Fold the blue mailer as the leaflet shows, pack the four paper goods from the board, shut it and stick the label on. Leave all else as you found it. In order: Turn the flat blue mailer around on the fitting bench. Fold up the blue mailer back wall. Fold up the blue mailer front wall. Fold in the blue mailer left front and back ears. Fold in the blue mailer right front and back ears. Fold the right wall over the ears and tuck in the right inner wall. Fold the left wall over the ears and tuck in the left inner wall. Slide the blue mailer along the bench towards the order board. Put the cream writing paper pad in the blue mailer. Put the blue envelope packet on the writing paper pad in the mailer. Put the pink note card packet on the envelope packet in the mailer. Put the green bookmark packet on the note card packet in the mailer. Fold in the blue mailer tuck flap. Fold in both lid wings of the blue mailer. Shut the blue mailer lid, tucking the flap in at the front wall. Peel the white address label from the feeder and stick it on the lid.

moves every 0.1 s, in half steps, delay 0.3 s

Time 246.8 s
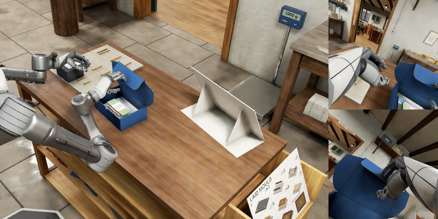C539 R457756608567543561532410529051t513518634i525584635m505586634r489583631e451763490 L410752638587550496487514402027t515471635i524429636m506428635r488427631e278751621

R481480478495500505500m501497500
R465462463493502508500m501496500e498508490
R463454445497502513500t500503500i500498500m501498501r500498500e498510480
R486460419512502528500t501506500i500494500m500501501r500494500e497520449
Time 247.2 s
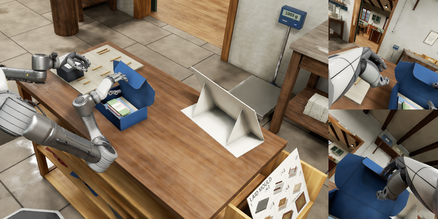C539 R457758609566544561532410529055t513516634i525586635m506588635r488586631e451763490 L410752638587550496487514402027t515471635i524429636m506428635r488427631e278751621

R516470396527504541500t502509500i500491500r500491500e494526417
R536478384535506548500t501504500i500495500r500495500e489528396
R544482384538506551500t501504500i500495500r500495500e487524392
R552490402537506555500t501503500i500495500r500495500e488516400
